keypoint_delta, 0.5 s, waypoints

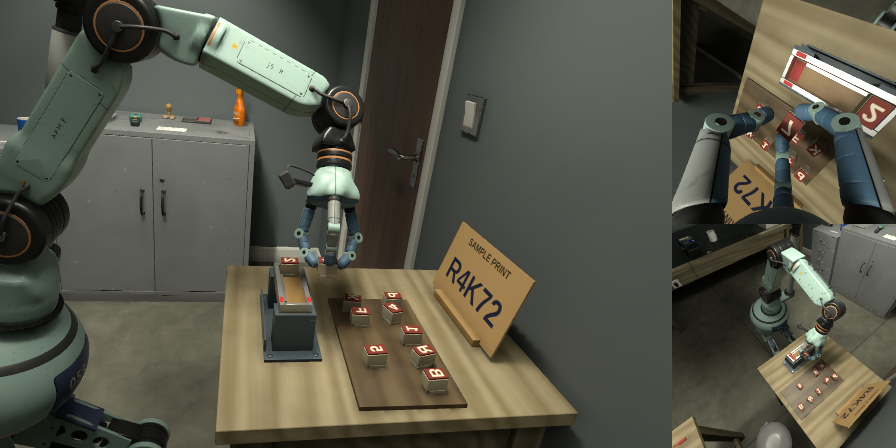R 25 319 686, 4 86 -51, -6 51 86, 31, tips 0 -22 145, 22 10 146, -22 10 146. Base. Camera 458, 4 35 94, 99 -12 0

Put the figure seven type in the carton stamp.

R435498526515508516510493490t500500500i494499498m506499499
